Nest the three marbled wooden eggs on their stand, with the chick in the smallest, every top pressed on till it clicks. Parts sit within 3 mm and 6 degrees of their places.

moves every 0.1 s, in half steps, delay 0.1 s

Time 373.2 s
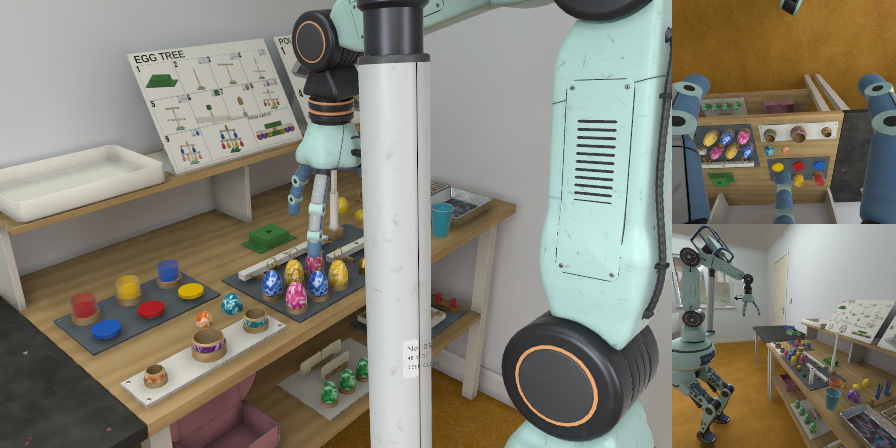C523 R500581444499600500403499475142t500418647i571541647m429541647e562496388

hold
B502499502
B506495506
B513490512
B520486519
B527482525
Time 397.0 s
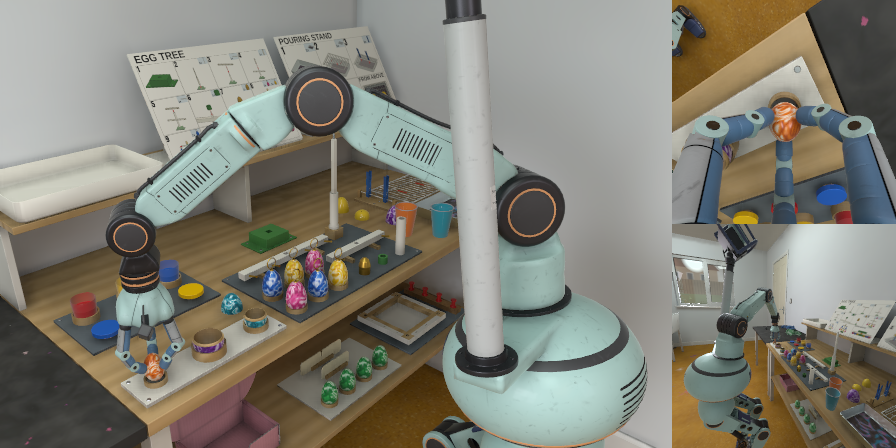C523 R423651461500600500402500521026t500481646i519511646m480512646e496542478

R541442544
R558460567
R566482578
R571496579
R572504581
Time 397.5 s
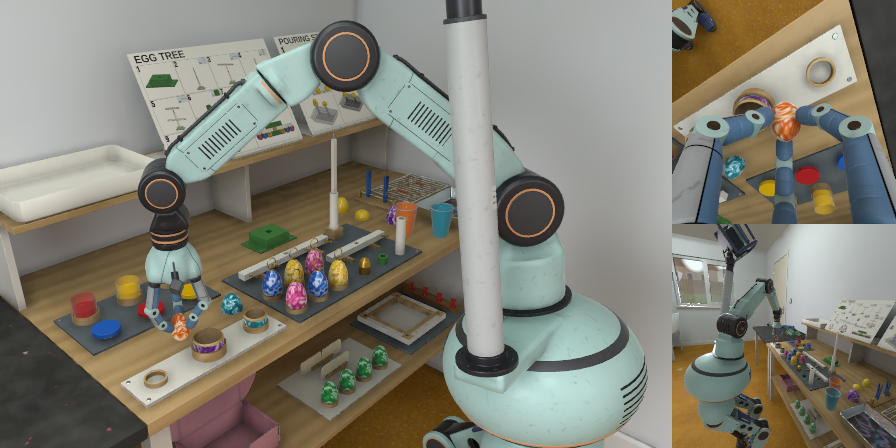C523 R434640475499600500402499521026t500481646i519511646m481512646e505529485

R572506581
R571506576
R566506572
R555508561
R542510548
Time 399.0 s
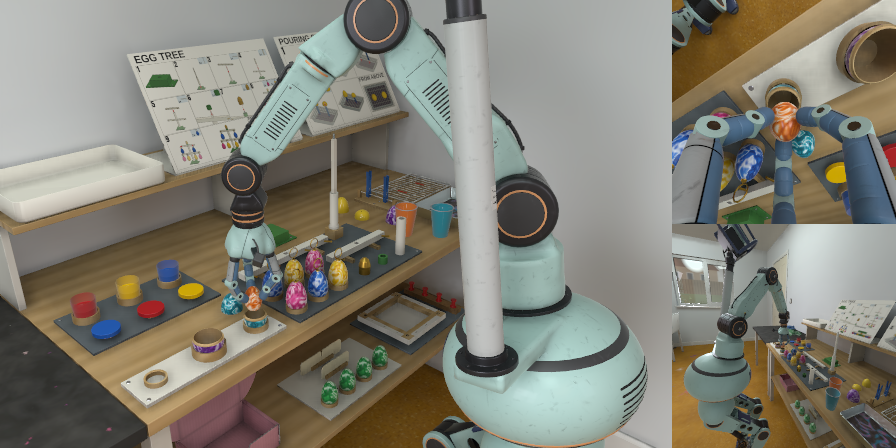C523 R461645504500600500402500521026t500481646i518512646m480511646e518518499

R500530500i494495497m508496497
R500526500
R500522500
R500514500
R501510501t500504498i495497497m505497497
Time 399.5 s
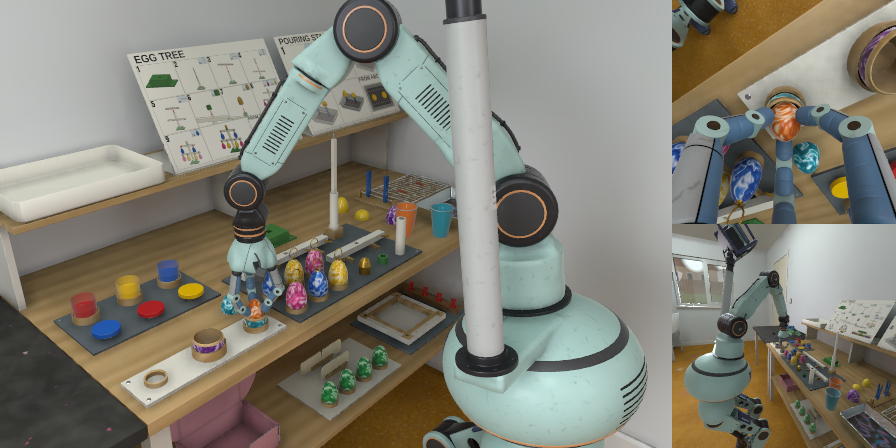C523 R461653504500600500402500521026t500481646i518511646m481511646e514522500

Rt500501499i498499499m502499499
Rt500499500i501501500m499501500
Rt500497500i503502500m497502500
Rt500496500i504503500m496502500
Rt500496500
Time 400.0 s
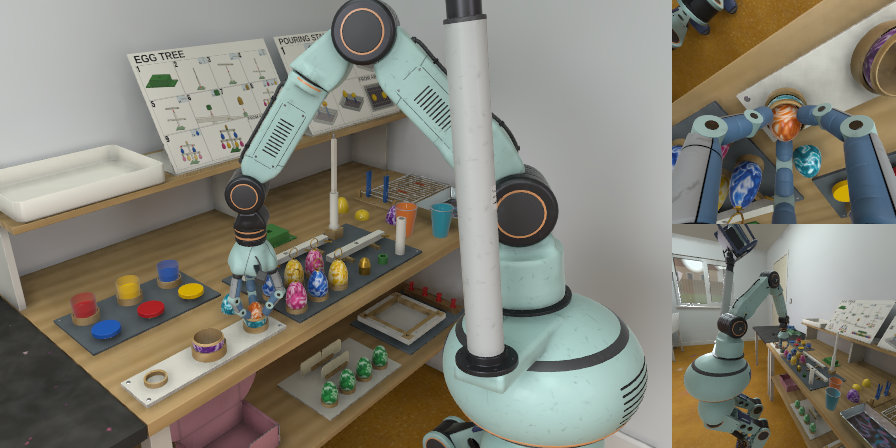C523 R461654504500600500402500521031t500478646i520512646m479513646e514522500

Rt500496500i502501500m499500500
hold
hold
Rt500499500
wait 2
R500488500t500490500i509505500m491505500
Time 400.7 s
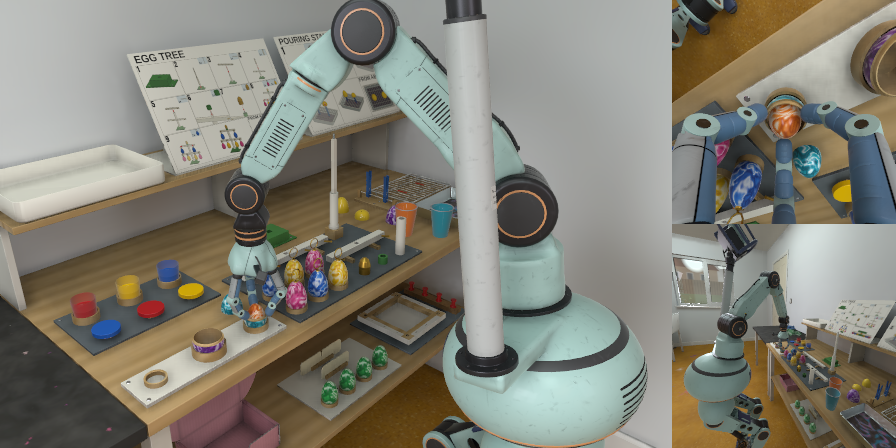C523 R461654504500600500402500521037t500473646i523513646m477513646e514522500

R496474504
R482464521
R465464544
R450480561
R443498568
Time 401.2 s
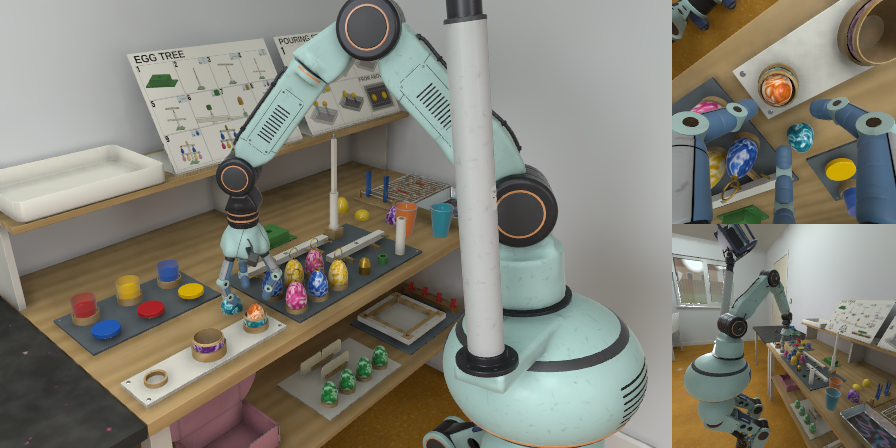C523 R454646512500600500402500521057t500463646i532518646m468518646e515522503

R449512562
R462516549
R476518530
R489518514
R496512504
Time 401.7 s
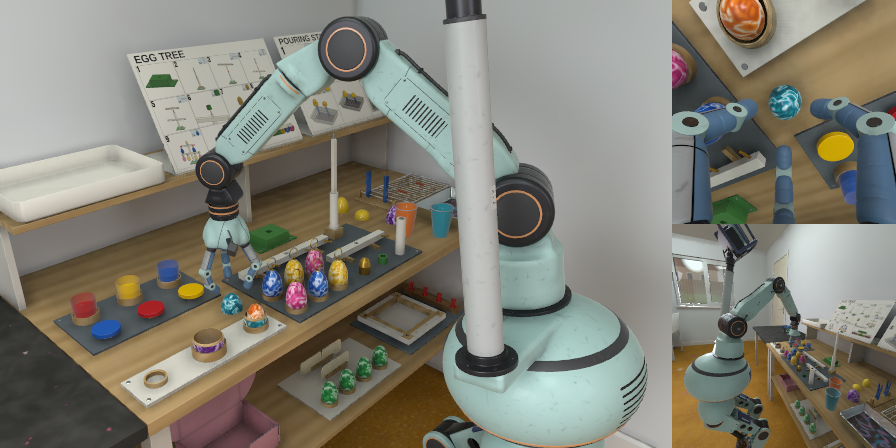C523 R445650524500600500402500521057t500463646i532518646m468518646e508531508

hold
hold
hold
hold
R500510500
R499520501
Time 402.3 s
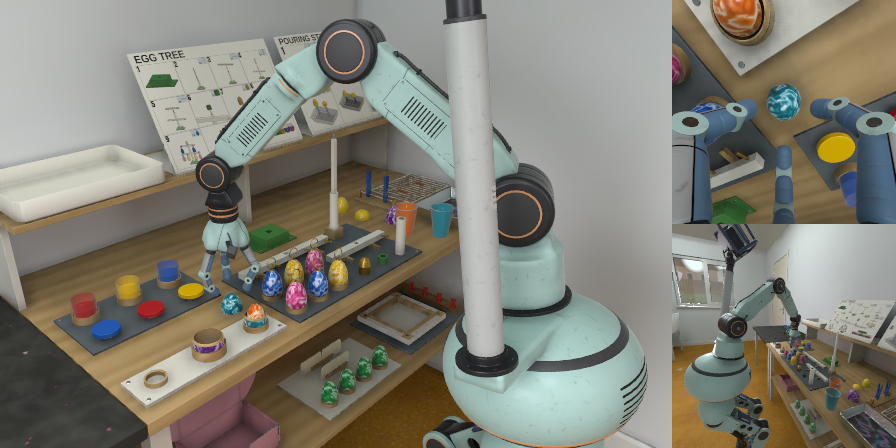C523 R445651524500600500402500521057t500463646i532518646m468518646e508531508

R499532501
R500538500
R501536501
R501530501
R500522500
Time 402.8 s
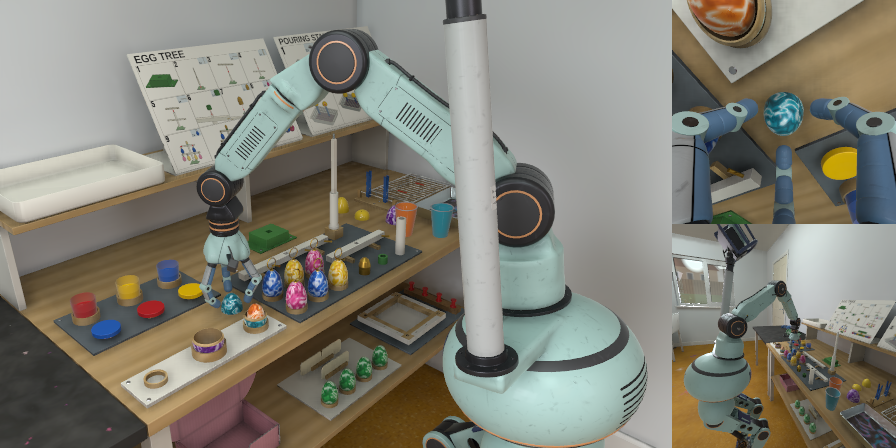C523 R445659524500600500402500521057t500463646i532518646m468518646e505536509

R500514500
R500506500
hold
hold
Rt500505500i497498500m504498500
hold
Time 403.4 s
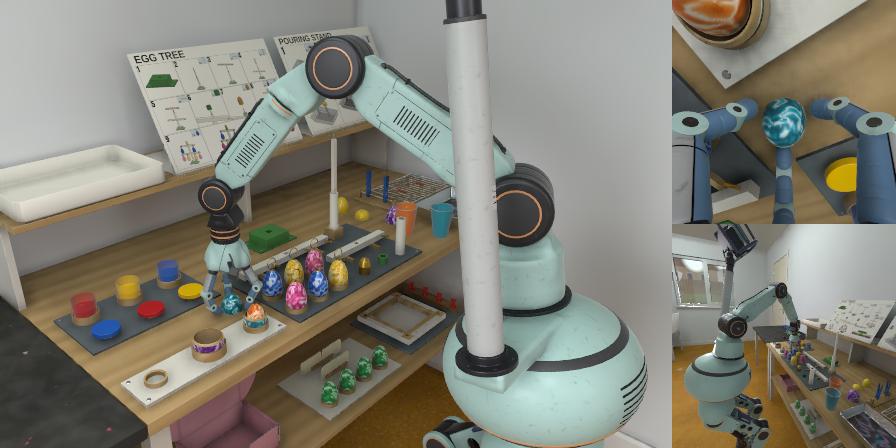C523 R445662524500600500402500521057t500463646i532518646m468518646e504538510

hold
Rt500505500i497498500m504498500
Ri497498500
Rt500504500i497498500m503498500
Rt500504500i497498500m503498500
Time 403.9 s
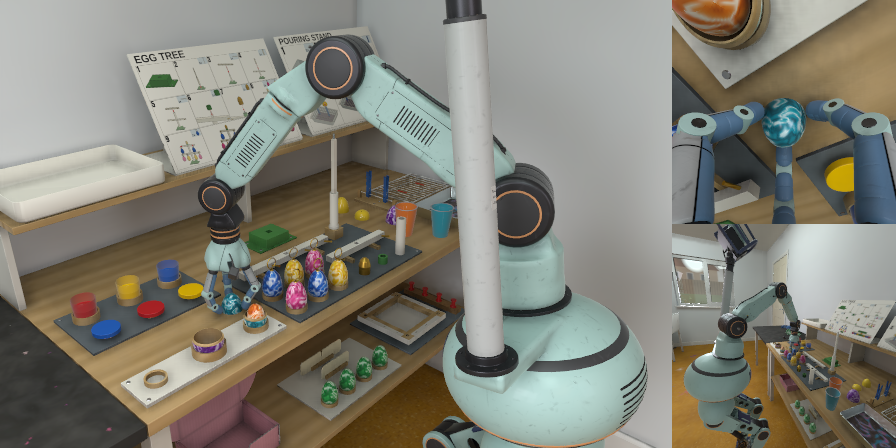C523 R445662524500600500402500521044t500471646i527515646m474515646e504538510

Rt500504500i497498500m503498500
Rt500499500m504498500
Rt500502499m502499499
Rt500505498i494497498m506496498
Rt500508497i492496497m507496497
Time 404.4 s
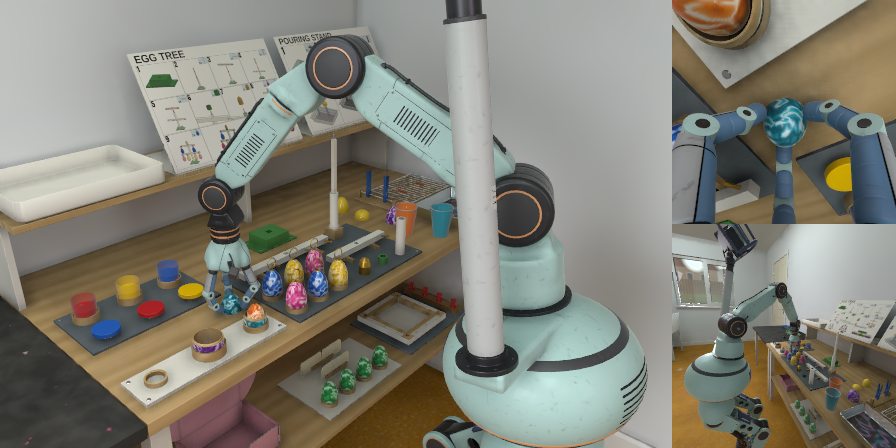C523 R445662524500600500402500521041t500473646i526514646m476514646e504538510

Rt500507498m508495497
R500490500
R500476500
R503456494
R509442489
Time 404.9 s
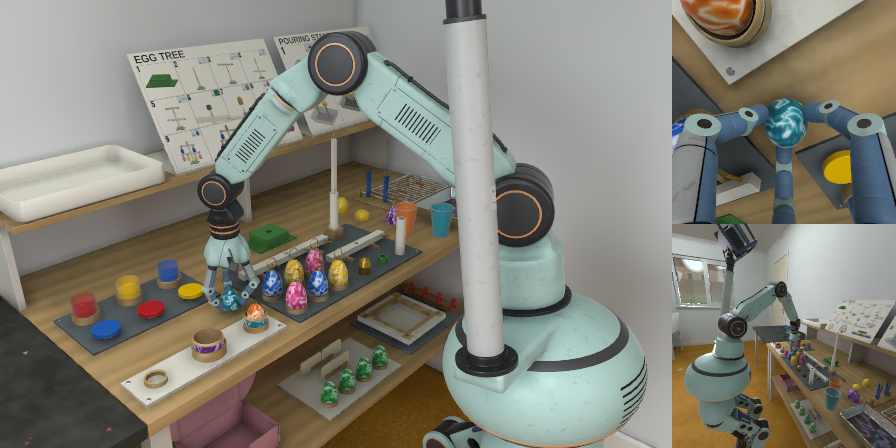C523 R445659524500600500402500521039t500474646i525514646m476514646e505536509

R523434472
R537438452
R545458441
R548478438
R543494446
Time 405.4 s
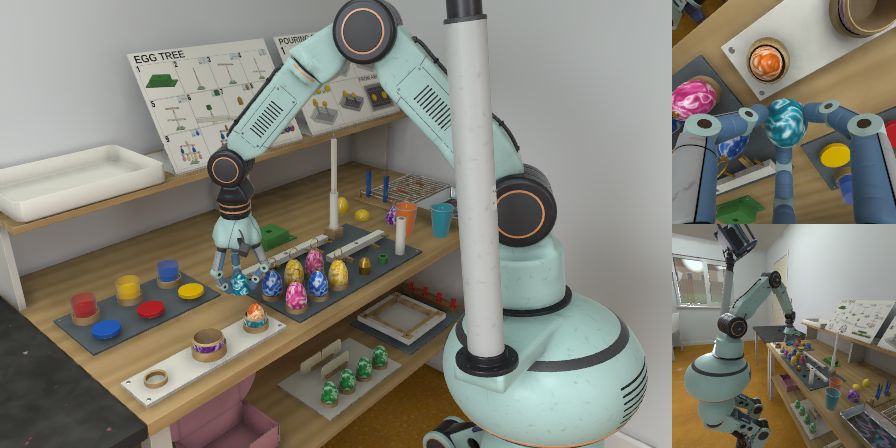C523 R455644511499600501402499521039t500474646i525514646m476514646e516521502

R533500456
R521506470
R513510484
R506508494499500499500
hold
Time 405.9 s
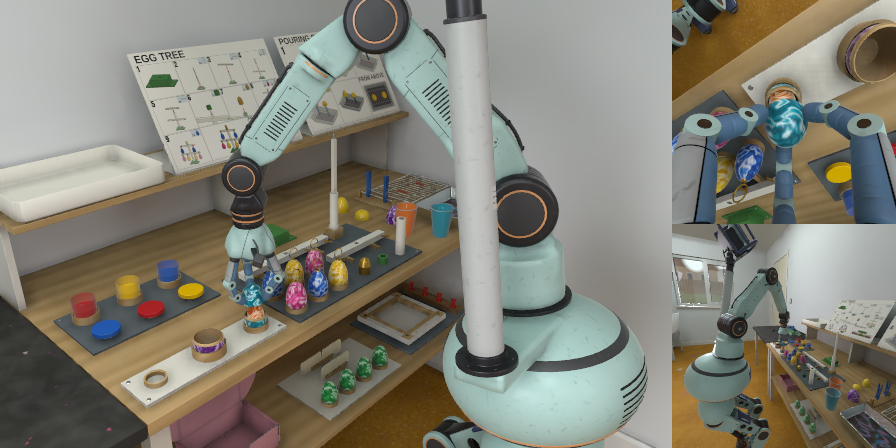C523 R460645504500600500402500521039t500474646i525514646m476514646e518518500

hold
hold
R500508500
R503516500
R503524500
R501526501
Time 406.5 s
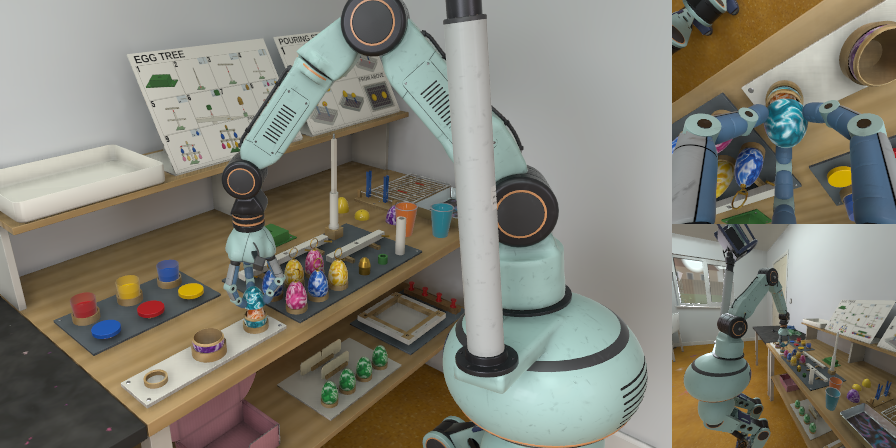C523 R461647504500600500402500521039t500474646i525514646m476514646e517519500

R500522500
R500518500
R500514500
R500512500m508496497
R500510500
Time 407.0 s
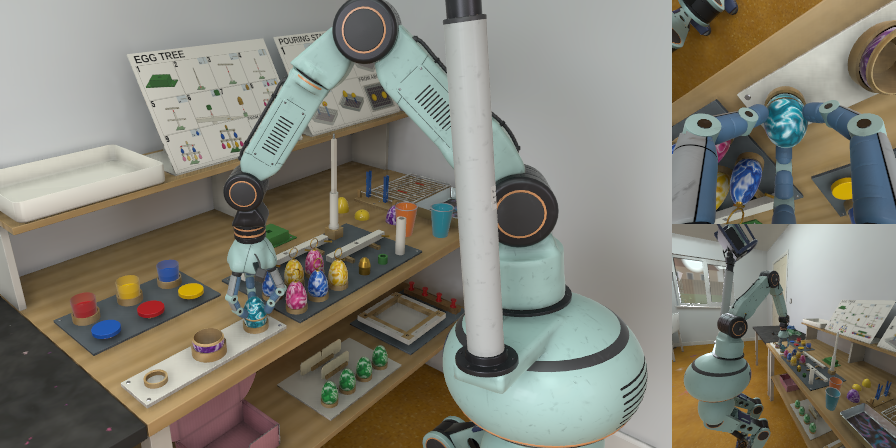C523 R461653504500600500402500521039t500474646i525514646m476514646e514522500

R500510500
R500512500
R500514500
R500514500
R500514500
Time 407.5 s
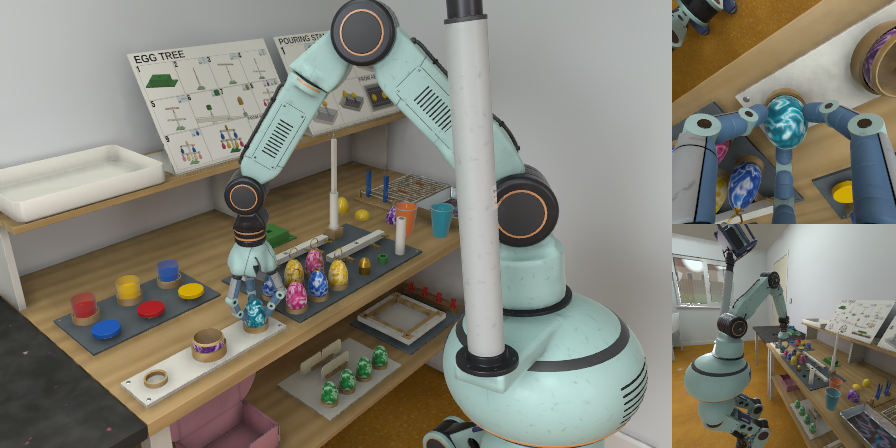C523 R461654504500600500402500521039t500474646i525514645m476514645e513523501

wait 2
Rm508498498
hold
R500508500
R500500500
R500490500
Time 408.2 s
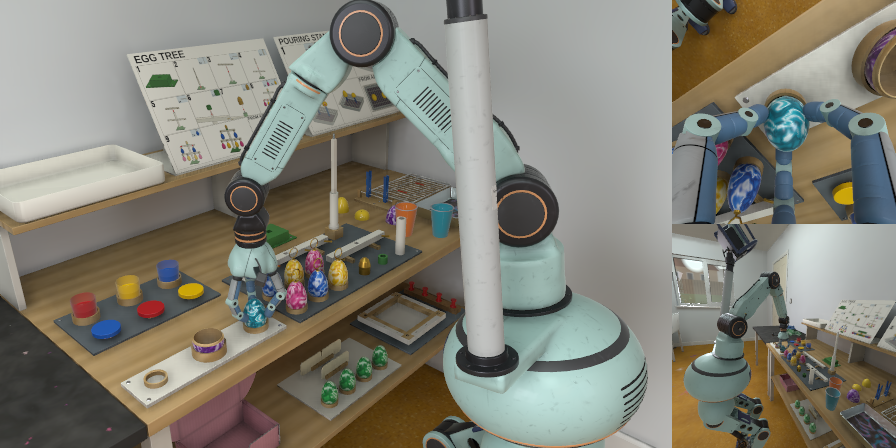C523 R461655504500600500402500521039t500475646i526514646m476514645e513523501

R499480499
R497472497i490496497
R487464487
R475456475
R459460456
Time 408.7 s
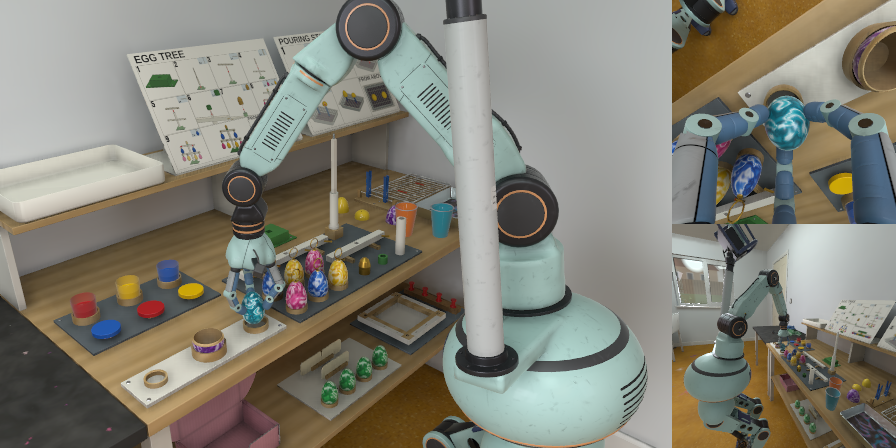C523 R459647502500600500402500521039t500475646i526515646m476515646e516520498

R446466443
R444476438
R446484441
R455492452
R465498462
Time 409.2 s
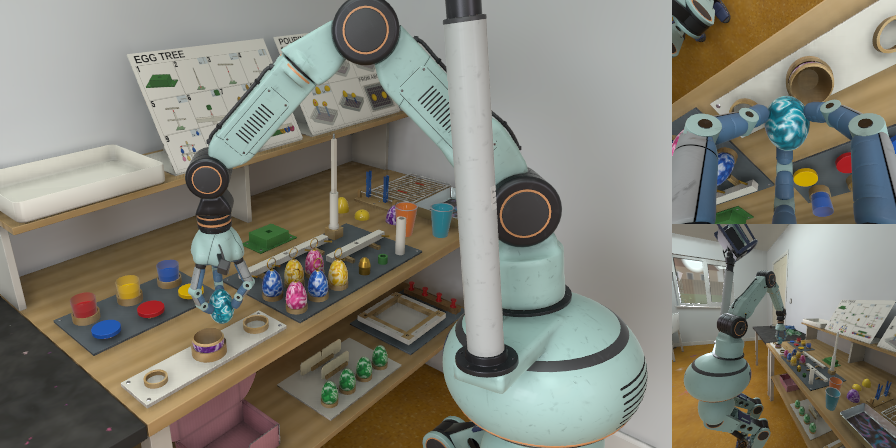C523 R445640487500600500402500521039t500475646i526515646m476515646e511523491

R476504476
R487508487
R496506496
hold
R500500500
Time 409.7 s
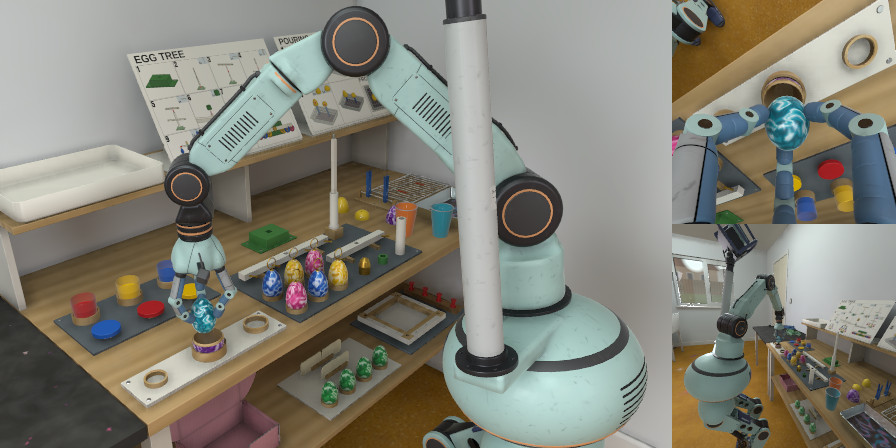C523 R441641483500600500402500521039t500475646i526515646m476515646e509525489

hold
R500502500
R503508500
R507516501
R507526501
R504530501
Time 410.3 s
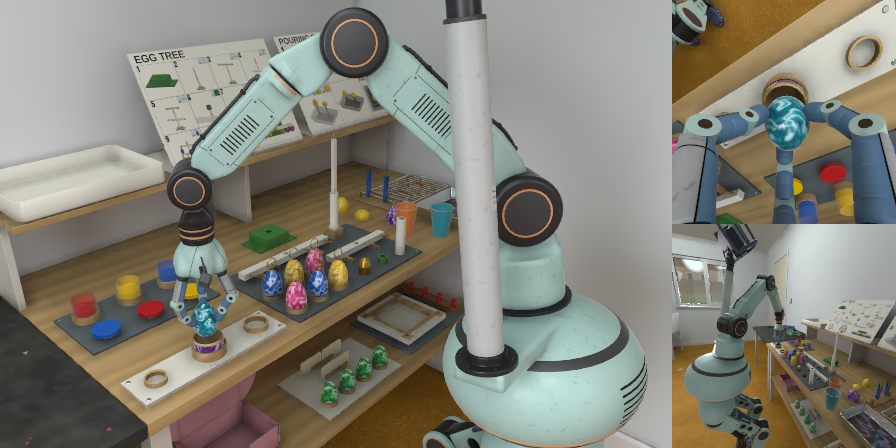C523 R442644483500600500402500521039t500475646i526515646m476515646e508526489

R500530500
R500526500t500504499i490496497m509497498
R500522500
R500516500
R500512500
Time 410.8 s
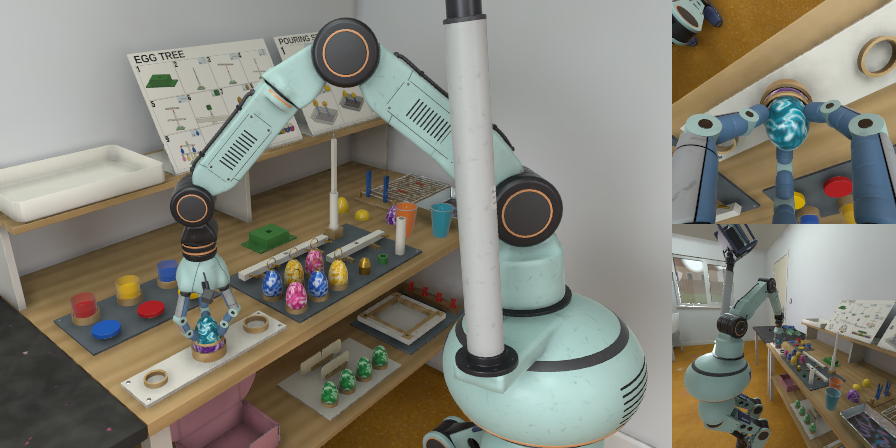C523 R442651483500600500402500521039t500475646i526515646m476515646e505529490

R501508501t500503499i492497498m507498498
R500504500t500501499i497499499m502499499
Rt500499500i501501500m499501500
Rt500497500i503502500m497502500
Rt500495500i504502500m496503500
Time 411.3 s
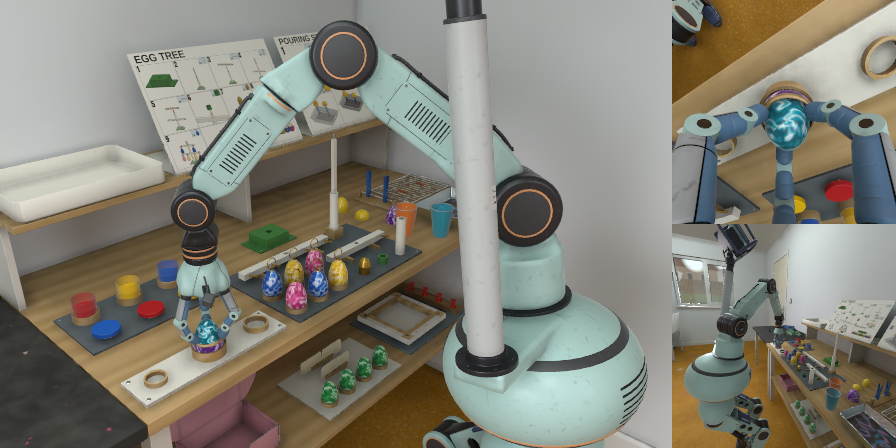C523 R442652483500600500402500521043t500474646i527516646m474516647e504530490

Rt500493500i505503500m496502500
Ri501501500
Ri499500500m499500500
hold
Rt500499500i499499500
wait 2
R500488500t500491500i508504500m493504500
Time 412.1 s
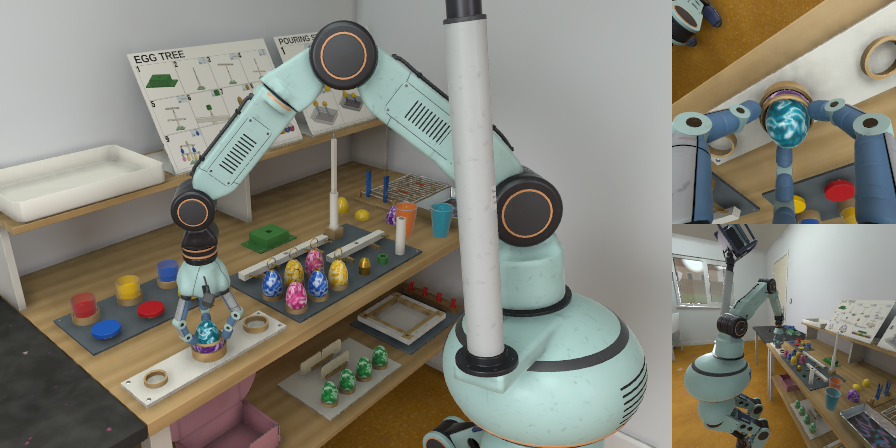C523 R442652483500600500402500521052t500466646i529517646m471517647e504530490

R501470501
R503446503
R507426507
R520418525
R535422547m499500500
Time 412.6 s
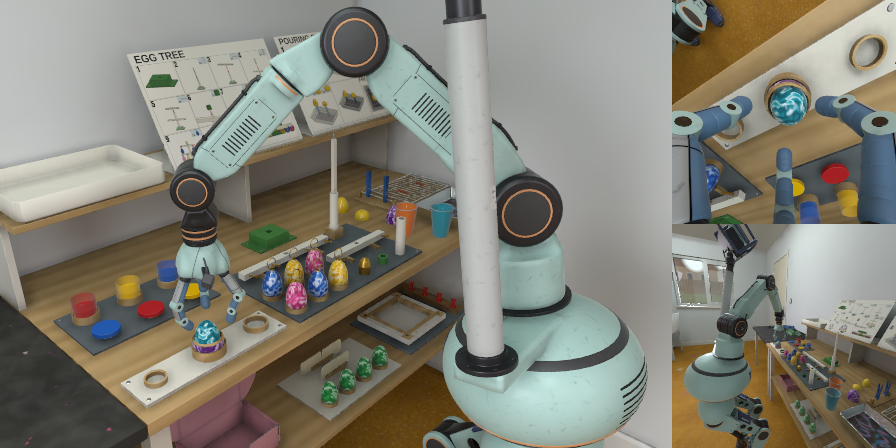C523 R443639484500600500402500521068t500457646i537521646m464521647e513521491

R551444565500498500500
R562470576
R566486584501498499500
R566496586501498499500
R566500586501498499500
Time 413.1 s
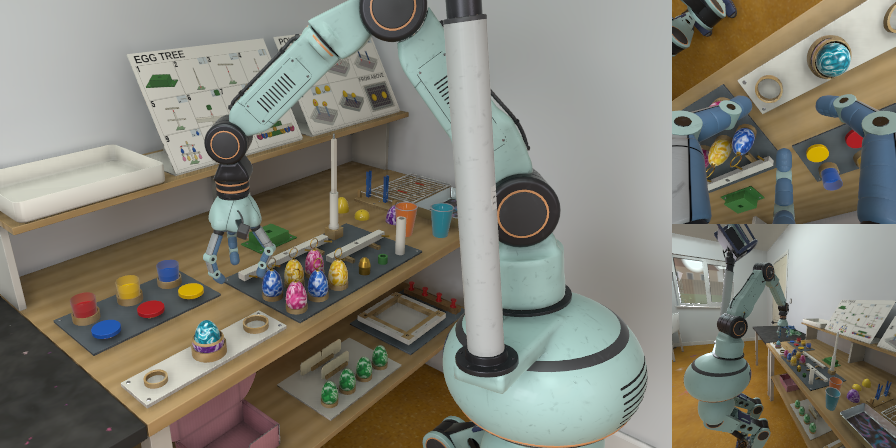C523 R457629501499600500402499519069t500457646i537521646m463521647e525512497

R569500586500498497500
R569500586501498499500
R568500585501496499500
R568500585
R566500586
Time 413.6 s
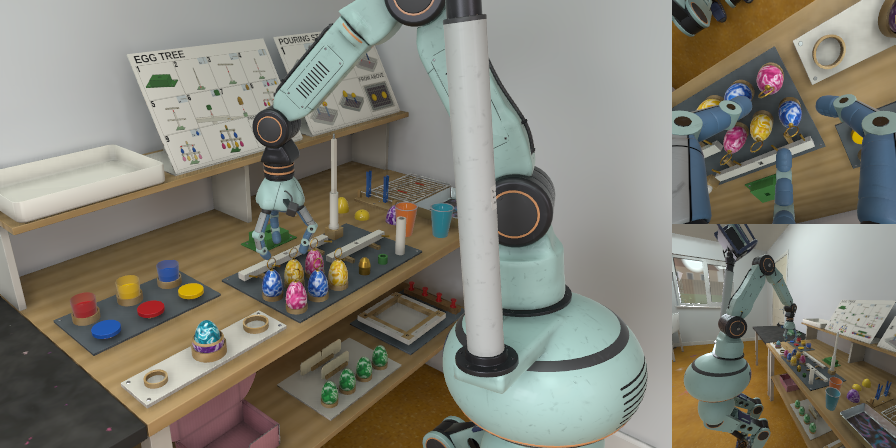C523 R477628527499600500401499517069t500457646i537521646m463521647e538507505

R569500586501498499500
R569500586
R566500586501498499500
R566500586500498500500
R566500586501498499500
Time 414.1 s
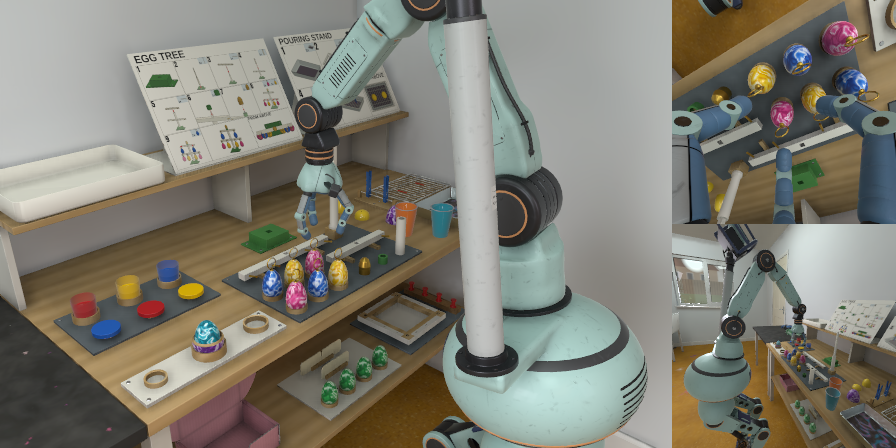C523 R494628548499600500401500515069t500457646i537521646m463521647e543506510

R568500588501498499500
R566502586501496499500
R566504589
R561506592501498499500
R555508595
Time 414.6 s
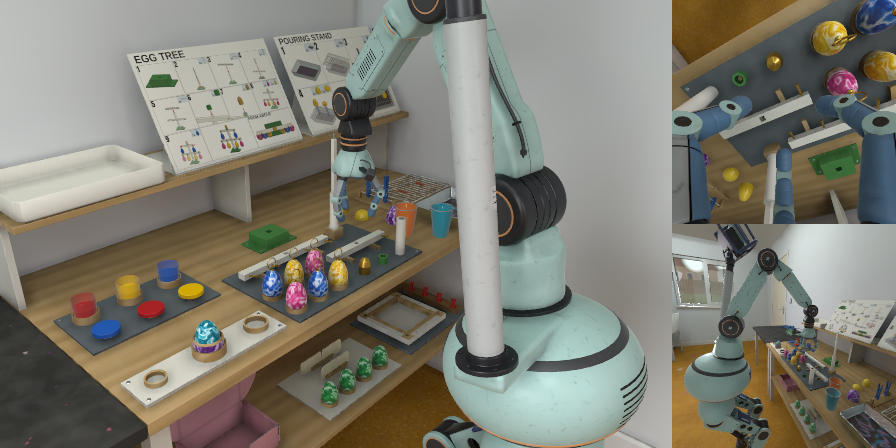C523 R514629575499600500401499512069t500457646i537521646m463521647e548509521

R552512595501498499500
R549514598
R542516599501498499500
R541520600
R539520599503498500500
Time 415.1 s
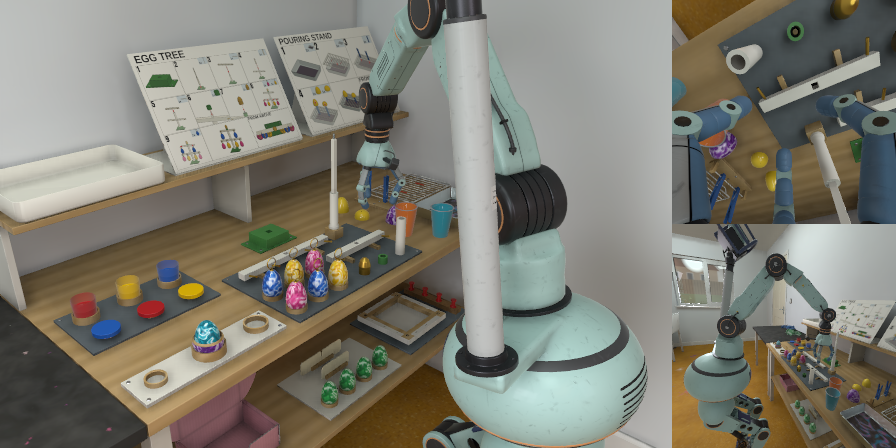C523 R527632601500600499401500510069t500457646i537521646m463521647e550519538

R539520602503496500500
R539520602
R539522599
R537524596501498501500
R534528588
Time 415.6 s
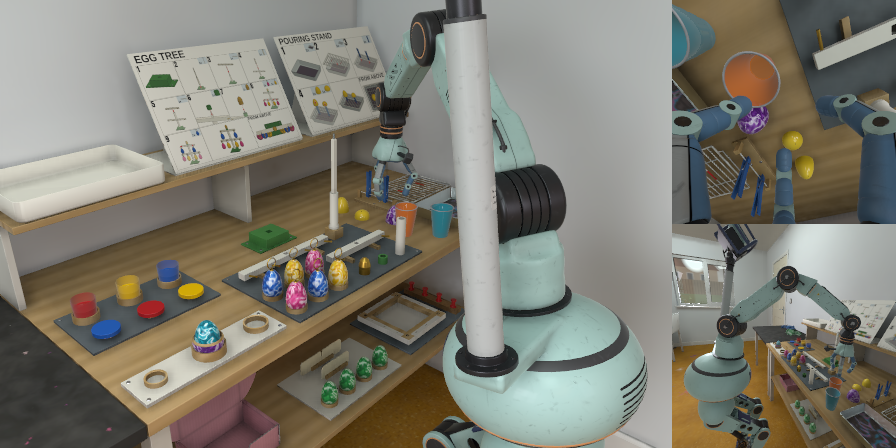C523 R538638629500600500400500508069t500457646i537521646m463521647e554536556

R527536569
R518538550
R510534527
R503526508
R499514501
